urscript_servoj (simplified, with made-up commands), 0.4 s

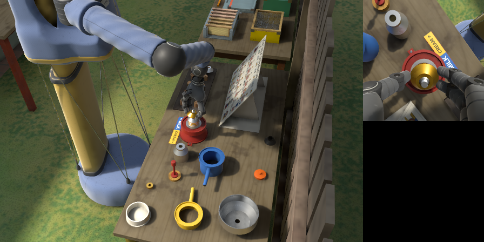R joints 92 41 -123 116 -69 -8 34, 573 -264 141, -13 -12 -99, -64 77 -1, 51, tips 0 -37 176, 15 36 178, -15 37 178. Torso joints 879. Base. Camera 698 -1681 1507, -9 70 -71, 100 9 -4
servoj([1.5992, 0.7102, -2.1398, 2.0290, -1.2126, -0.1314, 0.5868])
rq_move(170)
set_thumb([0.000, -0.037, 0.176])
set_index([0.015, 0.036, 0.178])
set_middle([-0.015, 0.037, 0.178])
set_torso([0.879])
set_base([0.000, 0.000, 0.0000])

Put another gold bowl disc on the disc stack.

servoj([1.5622, 0.7897, -2.1339, 2.0691, -1.0993, -0.2542, 0.5254])
rq_move(194)
set_thumb([0.000, -0.022, 0.173])
set_index([0.015, 0.025, 0.175])
set_middle([-0.015, 0.025, 0.175])
set_base([0.000, 0.000, -0.0002])
